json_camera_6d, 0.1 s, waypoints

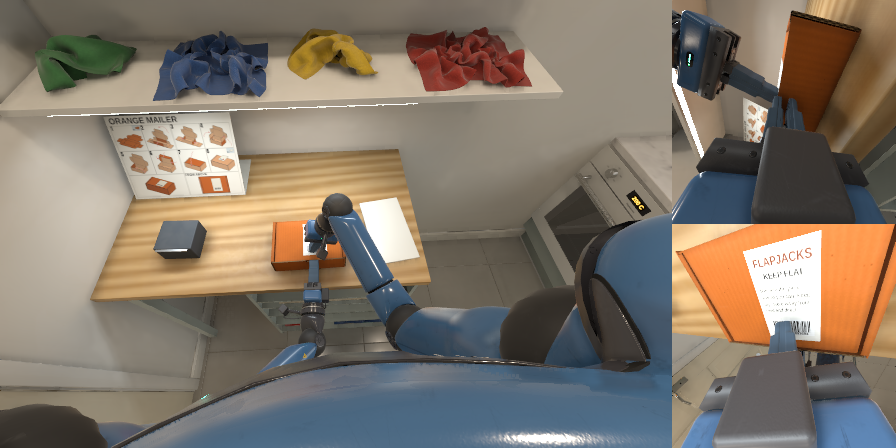R -73 73 859, -34 51 79, 94 12 33, 0. L -68 129 851, -2 -85 53, 0 53 85, 8. Base. Camera 854, 0 -53 -85
{"right": {"position": [-0.073, 0.073, 0.859], "rotation": [-0.076, -0.855, 0.513, 0.936, 0.116, 0.332], "gripper": 0.000}, "left": {"position": [-0.068, 0.129, 0.851], "rotation": [1.000, -0.017, 0.009, 0.001, 0.527, 0.850], "gripper": 0.008}, "base": [0.000, 0.000, 0.000]}

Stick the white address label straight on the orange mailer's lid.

{"right": {"position": [-0.073, 0.076, 0.860], "rotation": [-0.081, -0.846, 0.527, 0.936, 0.117, 0.331], "gripper": 0.000}, "left": {"position": [-0.068, 0.128, 0.851], "rotation": [1.000, -0.016, 0.008, 0.002, 0.526, 0.850], "gripper": 0.009}, "base": [0.000, 0.000, 0.000]}
